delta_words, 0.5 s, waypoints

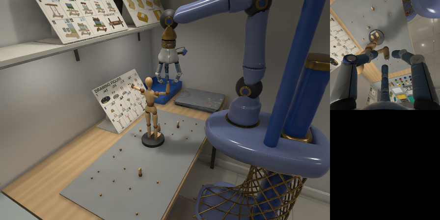R 5 329 833, -4 100 3, 11 3 -99, 38, tips 0 -27 146, 23 13 146, -23 13 146. Base. Camera 1514, -1 50 87, 100 3 0

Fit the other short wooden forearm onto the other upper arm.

R right 19 down 9 away 89 cw 7 tipright 1 open 2t500500500i501501501m498501501
